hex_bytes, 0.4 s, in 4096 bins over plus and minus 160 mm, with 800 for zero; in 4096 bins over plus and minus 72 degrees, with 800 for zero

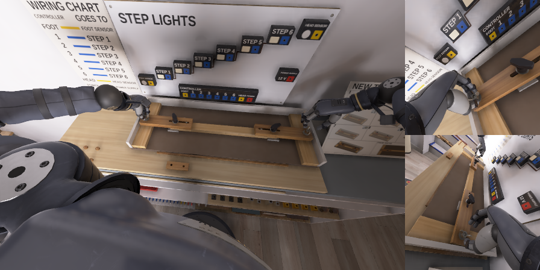R 439 473 363, 0 100 0, -93 0 36, 35, tips 15 22 124, 24 71 125, 6 72 125, -10 40 66, -21 39 60. L -256 502 441, -2 100 -1, -11 -1 -99, 8, tips 15 -34 124, 23 -57 125, 6 -58 125, -10 -43 56, -22 -42 51. Base. Head 26 56. Camera 1470, 0 83 56, 100 0 0

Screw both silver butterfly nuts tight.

7F47E9874800800800B9180F8397F28007DE7F28007E67F17F47FE7FF7FD8017EF800800800800800800FFF800800800800800800800800800800800800800800800800800800800800
